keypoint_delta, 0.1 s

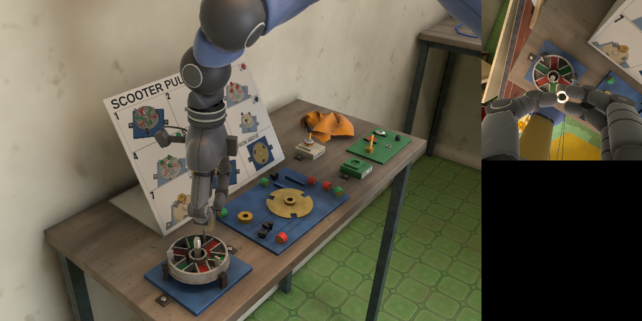R -54 511 678, -1 100 -1, 18 1 98, 10, tips 0 -18 159, 15 15 160, -15 15 160. Base. Camera 642, 0 51 86, 100 -1 0

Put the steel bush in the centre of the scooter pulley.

R485497478501500509497500488t500507496i500494497m500494497 B500500500
